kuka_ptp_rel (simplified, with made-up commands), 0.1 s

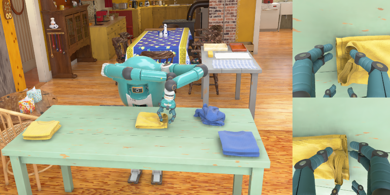R joints 140 -6 -83 49 104 -95 -6, 402 238 837, 2 -15 -99, 0 99 -15, 37, tips 0 -28 145, 12 27 147, -12 27 147. L joints 120 79 -86 98 -72 79 -47, 543 246 833, -1 -14 -99, 0 -99 14, 37, tips 0 28 146, 12 -26 147, -12 -27 147. Torso joints 326. Base. Camera 2310 417 1661, -92 -15 -35, -15 99 -4

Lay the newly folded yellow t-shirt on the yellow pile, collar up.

R: PTP_REL {A1 0.57, A2 0.44, A3 -0.05, A4 0.55, A5 0.61, A6 1.01, A7 0.24}
R: GRIP(45.0)
R: SET_thumb({thumb_x 0.0, thumb_y -1.2, thumb_z 0.0})
R: SET_index({index_x 0.0, index_y 1.3, index_z 0.0})
R: SET_middle({middle_x 0.0, middle_y 1.1, middle_z 0.0})
L: PTP_REL {A1 0.60, A2 0.05, A3 -0.08, A4 0.04, A5 -0.46, A6 1.10, A7 0.24}
L: GRIP(44.9)
L: SET_thumb({thumb_x 0.0, thumb_y 1.4, thumb_z 0.0})
L: SET_index({index_x 0.0, index_y -1.3, index_z 0.0})
L: SET_middle({middle_x 0.0, middle_y -1.9, middle_z 0.0})
